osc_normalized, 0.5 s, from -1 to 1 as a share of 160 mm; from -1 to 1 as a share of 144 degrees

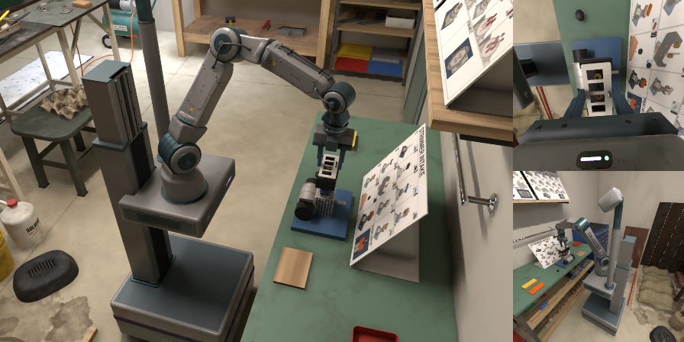R 540 39 209, 0 1 -100, 100 3 0, 50. Base. Camera 621 -967 987, -23 74 -63, 96 30 0

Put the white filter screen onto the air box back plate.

[-0.002, 0.000, -0.052, 0.000, 0.000, 0.000, 0.19, 0.000, 0.000, 0.000]
